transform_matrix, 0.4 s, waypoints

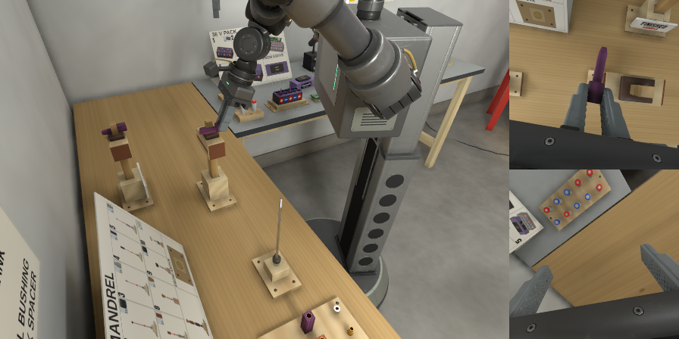R 472 -421 442, 0 0 -100, 0 100 0, 110. L 445 184 305, 39 13 -91, 30 -95 0, 17. Base. Camera 398 895 724, -4 -78 -63, -100 5 0
right matrix: -1.000 0.000 -0.001 0.472 0.000 1.000 0.000 -0.421 0.001 0.000 -1.000 0.442; gripper: 0.110
left matrix: 0.869 0.305 0.389 0.445 0.276 -0.952 0.129 0.184 0.410 -0.005 -0.912 0.305; gripper: 0.017
base: 0.000 0.000 0.000

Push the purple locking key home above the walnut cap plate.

right matrix: -1.000 0.000 0.000 0.472 0.000 1.000 0.001 -0.422 0.000 0.001 -1.000 0.442
left matrix: 0.842 0.386 0.376 0.406 0.351 -0.922 0.162 0.114 0.410 -0.005 -0.912 0.286; gripper: 0.000
